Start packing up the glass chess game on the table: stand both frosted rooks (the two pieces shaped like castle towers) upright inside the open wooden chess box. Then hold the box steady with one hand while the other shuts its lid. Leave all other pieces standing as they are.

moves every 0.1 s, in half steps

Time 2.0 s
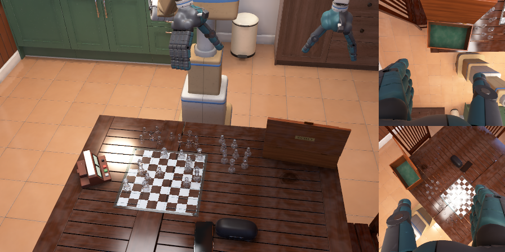C541 R507693576526592472422503437156t500404681i543593684m514593684r486593684l457593684e468685656 L644717620500600501401500514156t500597680i543407683m514407683r486407683l457407683e661663700

R497496505 L498496508t500499500i500501500m500501500r500501500l500501500
R487502495498502500500t500506500i500494500m500494500r500494500l500494500 L497496505t500494500i500506500m500506500r500506500l500506500
R470510481496506499500t500511500i500489500m500489500r500489500l500489500 L493494505t500488500i500512500m500512500r500512500l500512500
R449522464494510499500t500511500i500489500m500489500r500489500l500489500 Lt500488500i500512500m500512500r500512500l500512500
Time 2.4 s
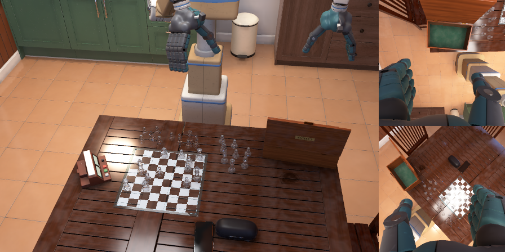C541 R503695572526592470420502440149t500410681i543585684m514585684r486585684l457585684e466685656 L644717620500600501401500514149t500590681i543415684m514415684r486415684l457415684e661664700

R432530448494512499500t500510499i500489499m500489499r500489499l500489499 L495494503t500489500i500511500m500511500r500511500l500511500
R423534441492514500500t500509499i500489500m500489500r500489500l500489500 Lt500490499i500511500m500511500r500511500l500511500
R419534441491516502500t500510499i500489500m500489500r500489500l500489500 L499496506t500490500i500511500m500511500r500511500l500511500
R418534446491516502500t500510499i500488500m500488500r500488500l500488500 Lt500490500i500511500m500511500r500511500l500511500
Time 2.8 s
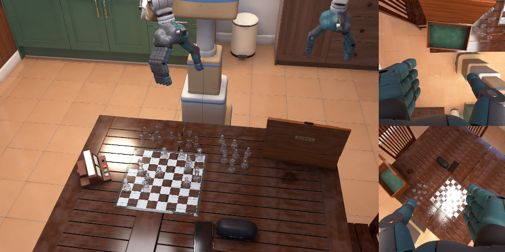C541 R486703559522590463415500448126t500421681i543573684m514573684r486573684l457573684e458684655 L643717619500600501401500514124t500578681i543428684m514428684r486428684l457428684e661664699

R413532449489518504500t500511500i500489500m500489500r500489500l500489500 Lt500490500i500511500m500511500r500511500l500511500
R410532455489516504500t500511500i500489500m500489500r500489500l500489500 Lt500490500i500511500m500511500r500511500l500511500
R407532458490516506500t500511500i500489500m500489500r500489500l500489500 Lt500490500i500511500m500511500r500511500l500511500
R406532464490516506500t500511500i500489500m500489500r500489500l500489500 Lt500490500i500511500m500511500r500511500l500511500
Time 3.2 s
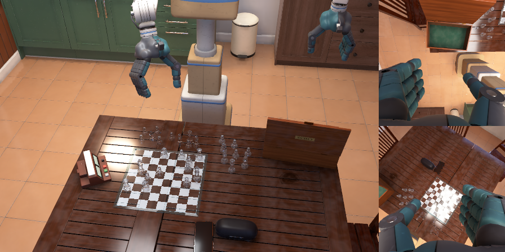C541 R467711548514589456409494458102t500432681i543560684m514560684r486560684l457560684e450683655 L643717619500600501401500514102t500568681i543440684m514440684r486440684l457440684e661664700

R405532466490516506500t500511500i500489500m500489500r500489500l500489500 Lt500490500i500511500m500511500r500511500l500511500
R402532472490514506500t500511500i500488500m500488500r500488500l500488500 Lt500490500i500511500m500511500r500511500l500511500
R399526475490514508500t500511500i500488500m500488500r500488500l500488500 Lt500490500i500512500m500512500r500512500l500512500
R399526483490514508500t500511500i500488500m500488500r500488500l500488500 Lt500490500i500512500m500512500r500512500l500512500
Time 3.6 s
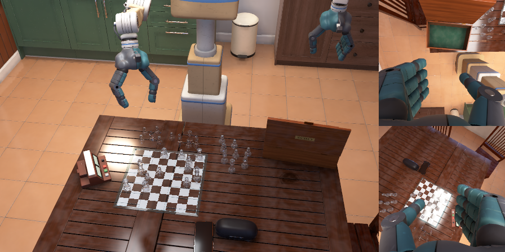C541 R446718540505586450406488468078t500443681i543547684m514547684r486547684l457547684e443682655 L643717619500600501401500514079t500558681i543453684m514453684r486453684l457453684e661664700

R403524486490514508500t500511500i500488500m500488500r500488500l500488500 Lt500489500i500512500m500512500r500512500l500512500
R418522492492512506500t500512500i500488500m500488500r500488500l500488500 Lt500489500i500513500m500513500r500513500l500513500
R439514496495508505500t500512500i500494500m500494500r500494500l500494500 Lt500489500i500506500m500506500r500506500l500506500
R467504503t500512500i500494500m500494500r500494500l500494500 Lt500488499i500506499m500506499r500506499l500506499
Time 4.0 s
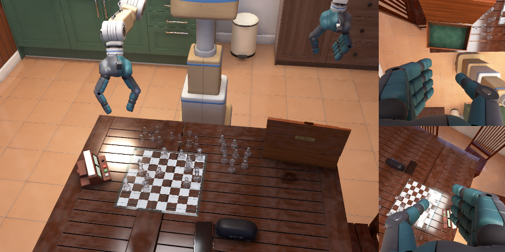C541 R430723537499584446405483475055t500454681i543535684m514535684r486535684l457535684e438681656 L643717619500600501401500514057t500548681i543465684m514465684r486465684l457465684e661663700

R487498505498502502500t500512500i500496500m500496500r500496500l500496500 Lt500488499i500504499m500504499r500504499l500504499
Rt500503499i500496499m500496499r500496499l500496499 Lt500488500
Rt500511497i500493498m500493498r500493498l500493498 Lt500494499i500504500m500504500r500504500l500504500
Rt500505500i500499500m500499500r500499500l500499500 Lt500498500i500501500m500501500r500501500l500501500
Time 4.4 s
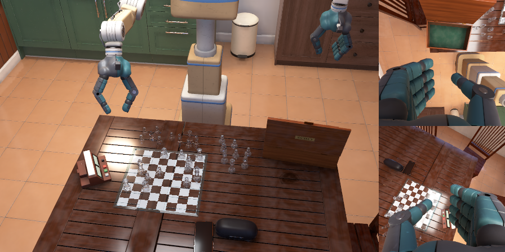C541 R429723537498584446404482476041t500463680i543530683m514530683r486530683l457530683e437681656 L643717619500600501401500514043t500538680i543469683m514469683r486469683l457469683e661664700

Rt500508499i500497500m500497500r500497500l500497500 Lt500498499
Rt500500501i500502501m500502501r500502501l500502501 L497496505t500490497i500503499m500503499r500503499l500503499
Rt500500501 L492500506499500504500t500498500i500501500m500501500r500501500l500501500
L483506504498498508500t500493499i500503500m500503500r500503500l500503500
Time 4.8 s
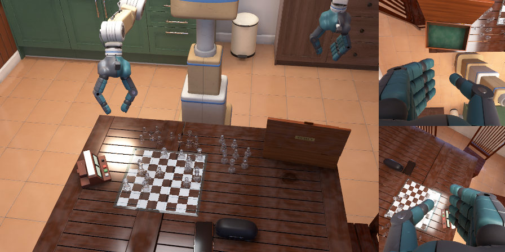C541 R429723537498584446404482476039t500466680i543530684m514530684r486530684l457530684e437681656 L642718619498600501401498514037t500533679i543471683m514471683r486471683l457471683e661664700

L471510502499496512500t500501502i500498501m500498501r500498501l500498501
L454516502500496518500t500501501
L441520499499496524500
L431522499497494530500
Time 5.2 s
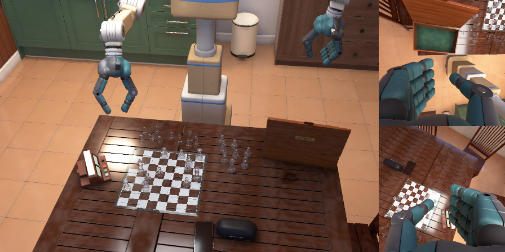C541 R429723537498584446404482476039t500465681i543531684m514531684r486531684l457531684e437681656 L631723618483599500402483510038t500534680i543469684m514469684r486469684l457469684e660669699

L418520498498490536500
L406518497500488543500
L397512495503486548500
L389506493505484552500
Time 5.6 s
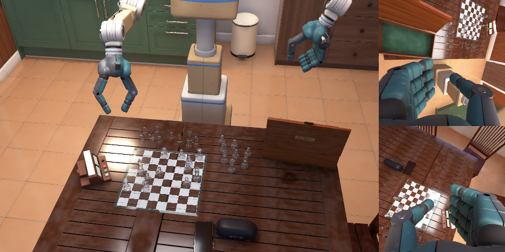C541 R429723537498584446404482476039t500465681i543531684m514531684r486531684l457531684e437681656 L610727616452588498412452500039t500534680i543469684m514469684r486469684l457469684e658679698

L382496494508482557500
L379482493510478564500
L379468489516476567500
L386454486521474570500
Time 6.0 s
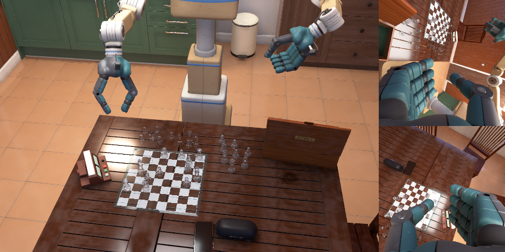C541 R429723537498584446404482476039t500465681i543531684m514531684r486531684l457531684e437681656 L584722613418556494445418481039t500534680i543469684m514469684r486469684l457469684e654693698

L394438480524472575500
L412422474527470578500
L432406464531470579500
L455392453535468580500
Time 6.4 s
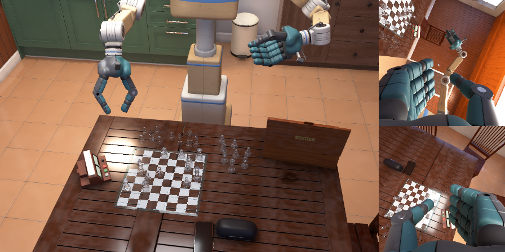C541 R429723537498584446404482476039t500465681i543531684m514531684r486531684l457531684e437681656 L566704605402506480503411455039t500534680i543469684m514469684r486469684l457469684e646707699

L480386442540468579500
L504388437542468577500
L523396435546472576500
L537414437551476575500
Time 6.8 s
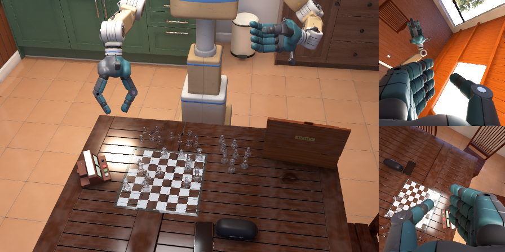C541 R429723537498584446404482476039t500465681i543531684m514531684r486531684l457531684e437681656 L568681590418465455557448437039t500534680i543469684m514469684r486469684l457469684e640715701

L548436435555478576500
L553460436558482577500
L555484439563486576500
L550508442565492574500
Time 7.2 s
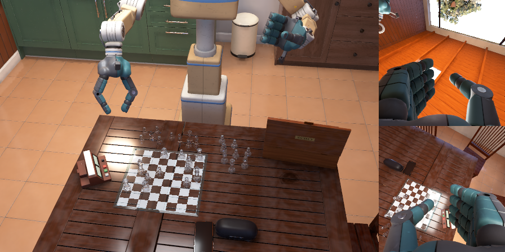C541 R429723537498584446404482476039t500465681i543531684m514531684r486531684l457531684e437681656 L580675575449455427576516437039t500534680i543469684m514469684r486469684l457469684e636720702

L538524449567498575500
L518532455566502572500
L494532462565506566500
L472532471562512559500
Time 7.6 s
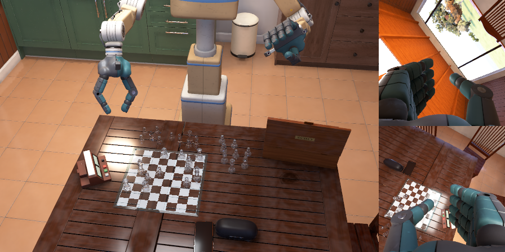C541 R429723537498584446404482476039t500465681i543531684m514531684r486531684l457531684e437681656 L582684563466474410548577459039t500534680i543469684m514469684r486469684l457469684e630724700

L451530483562518553500
L433534489563522549500
L428538494562524541500
L431542497560522532500
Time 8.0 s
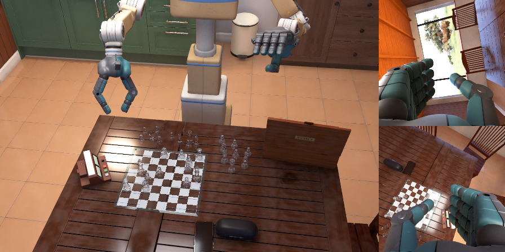C541 R429723537498584446404482476039t500465681i543531684m514531684r486531684l457531684e437681656 L569694560457503410513599497039t500534680i543469684m514469684r486469684l457469684e625725692

L437546498561520528500
R500496508 L442546503560516524500
L446544510559514520500
L451538518556512515500
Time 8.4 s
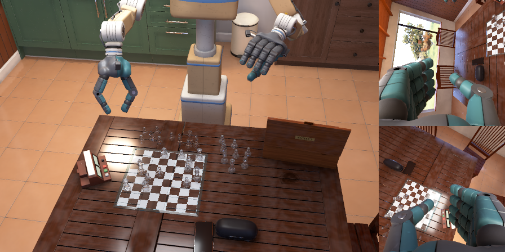C541 R429723537498584446404482476039t500465681i543531684m514531684r486531684l457531684e437681656 L556706561445532423497592540039t500534680i543469684m514469684r486469684l457469684e620723682

L453532524555512512500
L456524531551510512500
L459520538549510509500
L462516541546510504500
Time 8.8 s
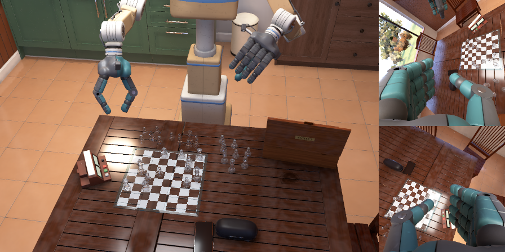C541 R429723537498584446404482476039t500465681i543531684m514531684r486531684l457531684e437681656 L547712569437553443494570571039t500534680i543469684m514469684r486469684l457469684e615720674

L466510541542510503500
L470506542539508501500
L474502543537508500500
L478500542533508499500
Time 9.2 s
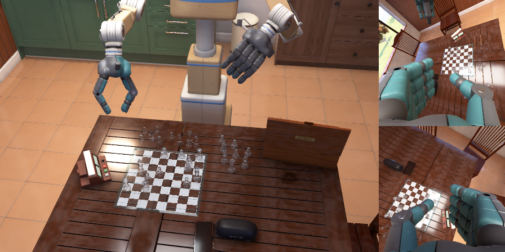C541 R429723537498584446404482476039t500465681i543531684m514531684r486531684l457531684e437681656 L541714578434565464498546589039t500534680i543469684m514469684r486469684l457469684e611716667

L483498539529508498500
L488496536525506498500
L491494533521506497500
L491494529517504496500
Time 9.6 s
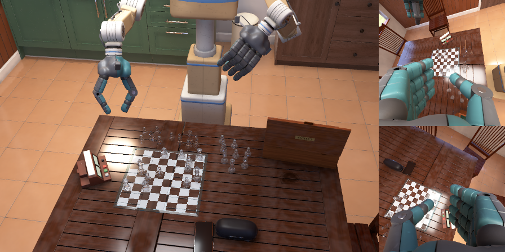C541 R429723537498584446404482476039t500465681i543531684m514531684r486531684l457531684e437682656 L539714585434572479502530595039t500534680i543469684m514469684r486469684l457469684e608714662

L495494523515504497500
L496494520511504498500
L497494514509502498500
L498496510
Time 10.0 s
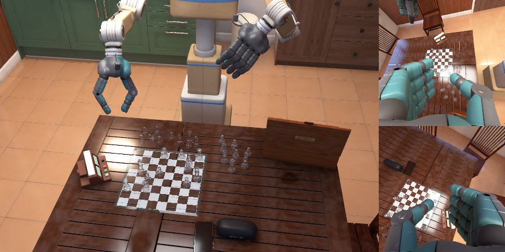C541 R429723537498584446404482476039t500465681i543531684m514531684r486531684l457531684e437682656 L538714588435574486504522597039t500534680i543469684m514469684r486469684l457469684e606712660

hold
hold
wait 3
L499492506
hold
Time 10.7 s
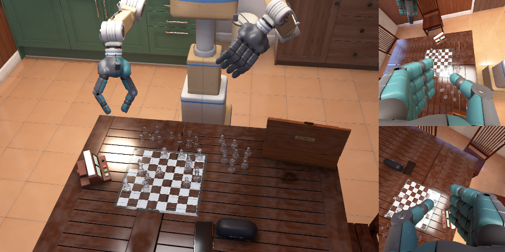C541 R429723537498584446404482476039t500465681i543531684m514531684r486531684l457531684e437682656 L538713589434574486504522597039t500534680i543469684m514469684r486469684l457469684e606712660

hold
L499496504
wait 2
R500498510 L499498504
R500504510e508484492 L499504504e488504491
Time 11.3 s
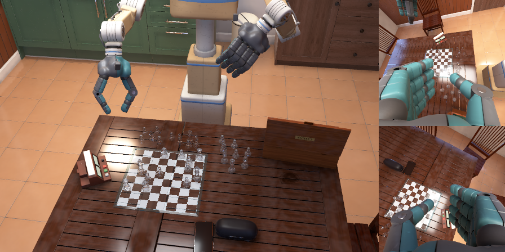C541 R429723537498584446404482476039t500465681i543531684m514531684r486531684l457531684e437682656 L538714589435574486504522597039t500534680i543469684m514469684r486469684l457469684e606712660

R500512508e509492490 L499512504e488512491
R500520508e509500490 L500520502e488522489
R500526508e509508490 L500528502e488528489
R500534508e508514492 L500534502e488534491
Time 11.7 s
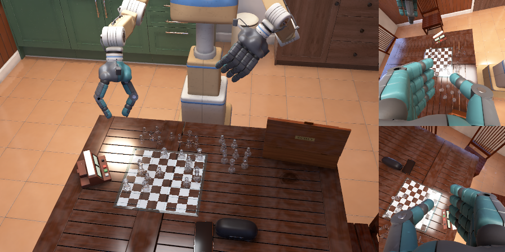C541 R429729537498584446404482476040t500465681i543531684m514531684r486531684l457531684e437687656 L538720589435574486504522598039t500534680i543469684m514469684r486469684l457469684e606717660

R500540508e508518492 L499540504e489538493
R500546508e510520492 L499546504e489542495
R500546508e508520492 L499544504e487542495
R500542508e508520492 L499542504e487540493
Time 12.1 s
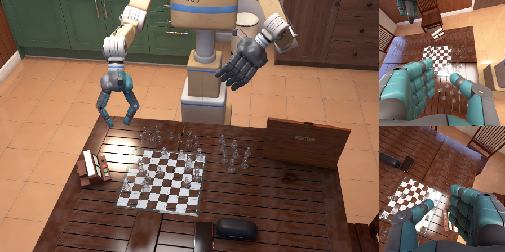C541 R429740537498584446404482476040t500465681i543531684m514531684r486531684l457531684e437696656 L538730589434574486504522598039t500534680i543469684m514469684r486469684l457469684e606727661

R500536508e509518490 L499538504e490538491
R500536508e509518490 L499536504e490538491
R500536508e509518490 L499536504e490538491
R500538508e508520492 L499538504e490538491
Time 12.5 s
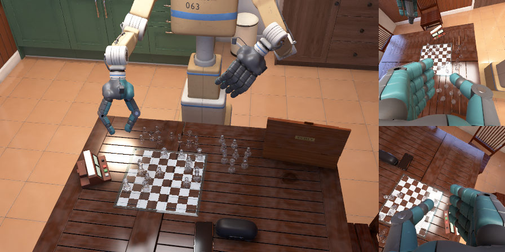C541 R429749537498584446404482476040t500465681i543531684m514531684r486531684l457531684e437705656 L538739589435574486504522597039t500534680i543469684m514469684r486469684l457469684e606736661

R500536508e508520492 L500538502e490538491
R500534508e506518491 L500534502e490536490
R498536508e506518491 L500536502e490536491
R498538508e508518492 L499538504e490538491
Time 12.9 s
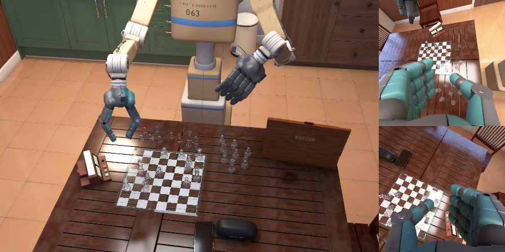C541 R429758537498584446404482476040t500465681i543531684m514531684r486531684l457531684e437715656 L538748589435574486504522598039t500534680i543469684m514469684r486469684l457469684e606745661

R501536506e509518490 L499536504e490538491
R501534506e509520490 L499534504e490538490
R500536508e506524491 L500538502e490538491
R500536508e506524491 L500538502e490538491
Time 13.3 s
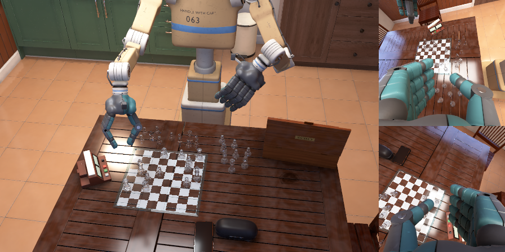C541 R429766537498584446404482476040t500465681i543531684m514531684r486531684l457531684e437724656 L538756589435574486504522597039t500534680i543469684m514469684r486469684l457469684e606754661

R501536506e506522491 L499536504e492538492
R499538506e507522489 L499536504e492538492
R498538508e506524491 L499536504e492538492
R500536508e506524491 L500536502e490536490
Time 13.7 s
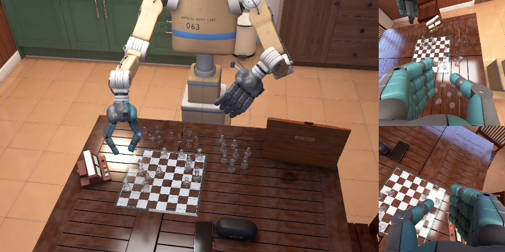C541 R429776537498584446404482476040t500465681i543531684m514531684r486531684l457531684e437733656 L538766589434574486504522598039t500534680i543469684m514469684r486469684l457469684e606763660

R501536506e506524491 L500536502e492538492
R501536506e507524489 L499538504e492540492
R499534506e505524489 L499534504e492538490
R499536506e504526491 L500536502e492538490
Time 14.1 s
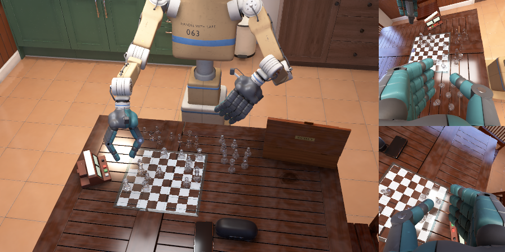C541 R429784537498584446404482476040t500465681i543531684m514531684r486531684l457531684e437743656 L538775589434574486504522598039t500534680i543469684m514469684r486469684l457469684e607772660

R501536506e506528491 L500536502e492538490
R501536506e506528491 L500536502e492538490
R499538506e504528491 L499538504500500500500e492540492
R499536506e504528491 L499536504e494538492
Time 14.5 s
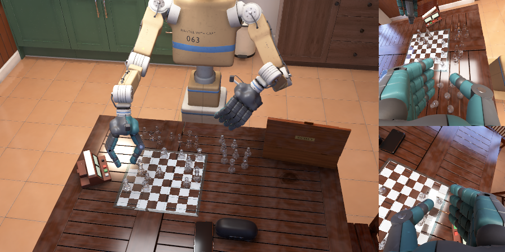C541 R429794537498584446404482476040t500465681i543531684m514531684r486531684l457531684e436753656 L538784589434574486504522598039t500534680i543469684m514469684r486469684l457469684e607781660

R501534506e504528491 L500534502e494538490
R501532504e504528491 L500534502e494538490
R499530504e505528489 L500532502e494536488
R499524506e503528488 L500524502e497534485
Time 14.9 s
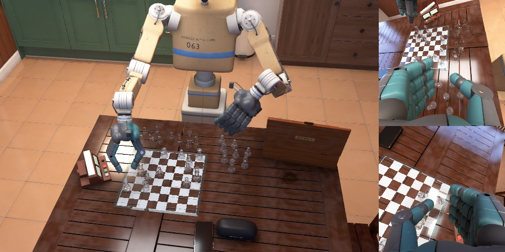C541 R429801537498584446404482476040t500465681i543531684m514531684r486531684l457531684e436763655 L538791589435574486504522598039t500534680i543469684m514469684r486469684l457469684e608789659

R501514506e504518491 L499514504e495524487
R501506504e506502491 L499508504e494514492
hold
hold
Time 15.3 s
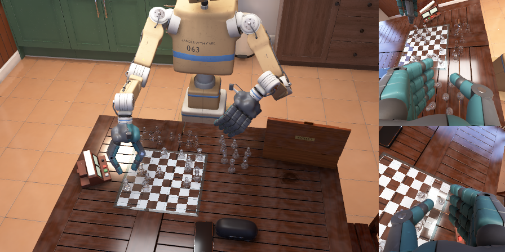C541 R429802537498584445404482476040t500465681i543531684m514531684r486531684l457531684e435768655 L538793589434574486504522598039t500534680i543469684m514469684r486469684l457469684e608793658

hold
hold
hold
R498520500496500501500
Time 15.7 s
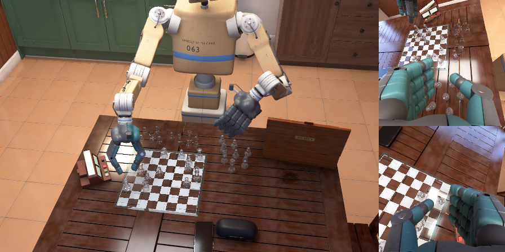C541 R429803537498584445404482476040t500465681i543531684m514531684r486531684l457531684e435768655 L538793589434574486504522598039t500534680i543469684m514469684r486469684l457469684e608793658

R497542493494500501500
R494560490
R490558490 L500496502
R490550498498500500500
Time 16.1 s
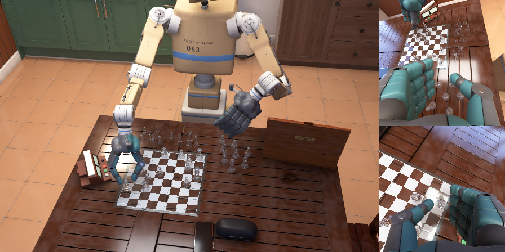C541 R428815534498583444405482476040t500465681i543531684m514531684r486531684l457531684e437768655 L538793589435574486504522598039t500534680i543469684m514469684r486469684l457469684e608793658

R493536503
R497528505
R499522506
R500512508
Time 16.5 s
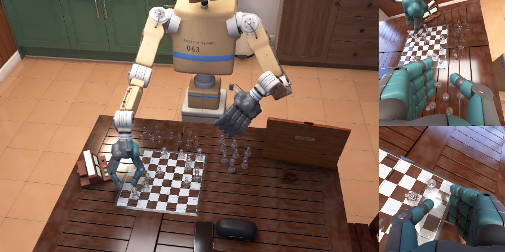C541 R427823533498582443405482477040t500465681i543531684m514531684r486531684l457531684e437769655 L538793589435574486504522598039t500534680i543469684m514469684r486469684l457469684e608793658

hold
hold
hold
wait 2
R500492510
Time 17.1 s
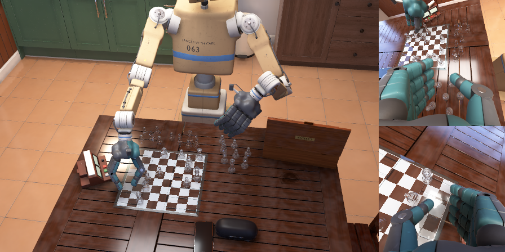C541 R427823533498582443405482477040t500465681i543531684m514531684r486531684l457531684e437769655 L538793589435574486504522598039t500534680i543469684m514469684r486469684l457469684e608793658

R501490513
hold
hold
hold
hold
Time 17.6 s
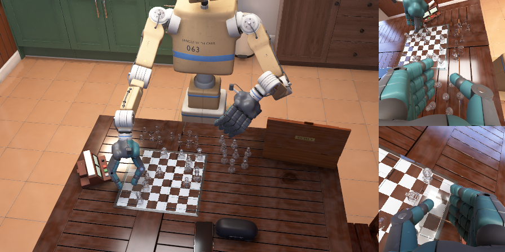C541 R427822534498582443405482477040t500465681i543531684m514531684r486531684l457531684e437770656 L538793589435574486504522598039t500534680i543469684m514469684r486469684l457469684e608793658

R501472506
R501444504
R508422500496502501500
R520414494494504501500
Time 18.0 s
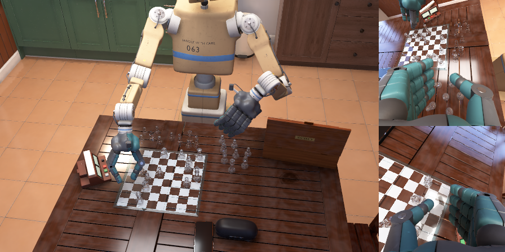C541 R428810533497581441404481478040t500465681i543531684m514531684r486531684l457531684e436769655 L538793589435574486504522598039t500534680i543469684m514469684r486469684l457469684e608793658

R537412480489508502500
R554414469485512503500
R563424465483514502500
R561430467481514502500
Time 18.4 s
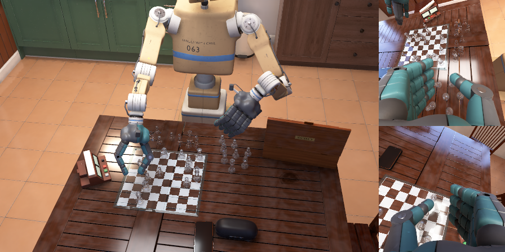C541 R440793525490574433403478489040t500465681i543531684m514531684r486531684l457531684e443764652 L538793589435574486504522598039t500534680i543469684m514469684r486469684l457469684e608793658

R547444474485510501500
R532462487489506502500
R513478497
R503492503
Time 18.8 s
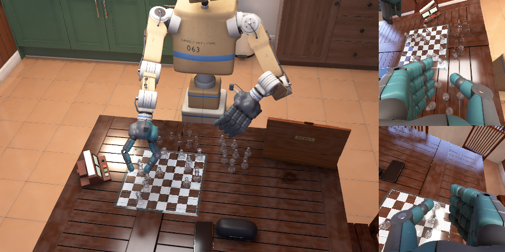C541 R446787522487570430403476495040t500465681i543531684m514531684r486531684l457531684e450761650 L538793589435574486504522598039t500534680i543469684m514469684r486469684l457469684e608793658

hold
hold
hold
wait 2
R496498507
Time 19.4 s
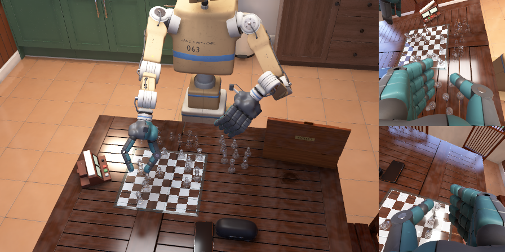C541 R446787522487570429403476494040t500465681i543531684m514531684r486531684l457531684e450761650 L538793589434574486504522598039t500534680i543469684m514469684r486469684l457469684e608793658

hold
hold
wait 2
R499502506 L499494504
R499510506e506494493 Le494504488
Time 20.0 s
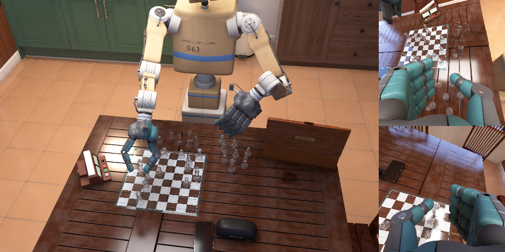C541 R446787522487570429403476494040t500465681i543531684m514531684r486531684l457531684e449761650 L538793589434574486504522598039t500534680i543469684m514469684r486469684l457469684e608793658

R499518506e504508493 Le496508483
R499526504e504516491 Le497512479
R499528504e502522490 Le497512477
R499530506e502528492 Le499514475
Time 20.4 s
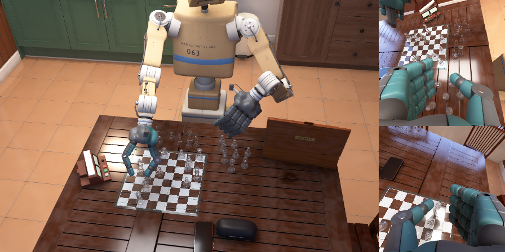C541 R446793521487570430403476494040t500465681i543531684m514531684r486531684l457531684e449768650 L538793589435574486504521598039t500534680i543469684m514469684r486469684l457469684e610795655

R499534506e502532492 Le499514475
R499536506e502532490 Le499516475
R499532506e500532490 Le498516475
R497530505e500530490 Le497514477
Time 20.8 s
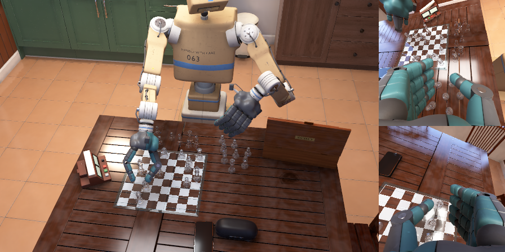C541 R446802522487570429403476494040t500465681i543531684m514531684r486531684l457531684e448779649 L538793589435575486504522598039t500534680i543469684m514469684r486469684l457469684e611798651

R499524504e502524490 Le497514479
R499518504e502514490 L499496504e495512485
R499508504e504506493 L499498504e492510488
R499500506
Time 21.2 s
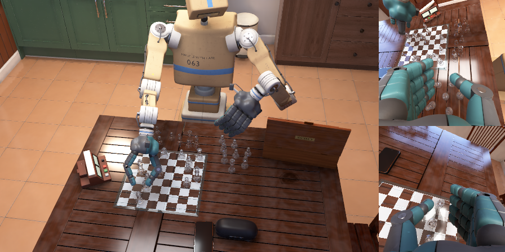C541 R445807521487570429403476494040t500465681i543531684m514531684r486531684l457531684e448786648 L538793589435575486504522598039t500534680i543469684m514469684r486469684l457469684e613800648

hold
hold
hold
hold
